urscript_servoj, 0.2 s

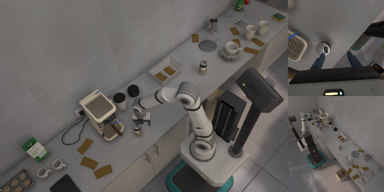R joints 65 12 124 -1 44 74, 231 -368 157, -1 -1 -100, -67 75 0, 74. Torso joints 543. Base. Camera 647 333 1534, -33 -50 -80, -75 66 -11
servoj([1.1303, 0.2065, 2.1576, -0.0158, 0.7765, 1.2949])
rq_move(84)
set_torso([0.543])
set_base([0.000, 0.000, 0.0000])

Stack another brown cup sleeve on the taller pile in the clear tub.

servoj([0.9762, 0.2386, 2.1401, -0.0002, 0.7595, 1.5688])
